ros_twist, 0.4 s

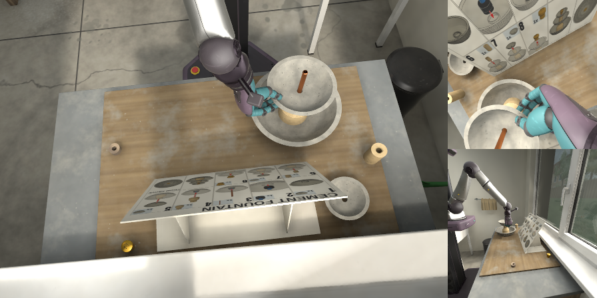R 497 122 167, -29 79 -54, 37 -42 -83, 5, tips 15 38 124, 22 58 125, 3 58 126, -12 51 120, -27 54 110. Base. Camera 876 31 871, -34 -5 -94, 2 100 -6

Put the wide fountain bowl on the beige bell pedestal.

twist: {linear: {x: 0.000, y: 0.000, z: -0.016}, angular: {x: 0.00, y: 0.00, z: 0.00}}
gripper: {position: 0.000}
thumb: {thumb_x: 0.000, thumb_y: 0.000, thumb_z: 0.000}
index: {index_x: 0.000, index_y: 0.000, index_z: 0.000}
middle: {middle_x: 0.000, middle_y: 0.000, middle_z: 0.000}
ring: {ring_x: 0.000, ring_y: 0.000, ring_z: 0.000}
little: {little_x: 0.000, little_y: 0.000, little_z: 0.000}
cmd_vel: {linear: {x: 0.000, y: 0.000}, angular: {z: 0.000}}
